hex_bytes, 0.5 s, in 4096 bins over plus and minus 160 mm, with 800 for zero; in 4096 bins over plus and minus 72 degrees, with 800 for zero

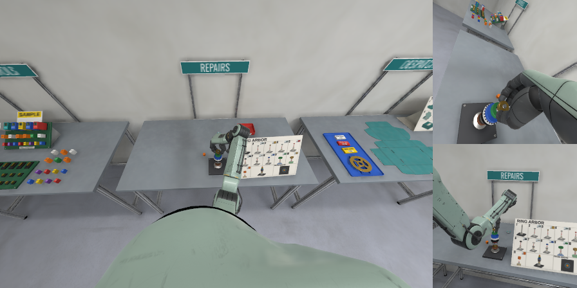R 11 755 552, 1 100 1, -84 0 54, 20, tips 20 35 148, 31 74 149, 8 76 150, -14 52 67. Base. Head -18 51. Camera 954, 0 78 63, 100 0 0

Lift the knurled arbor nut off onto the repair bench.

7FB7FE6F7800800800F38800800800800800800800800800800800800800800800800800
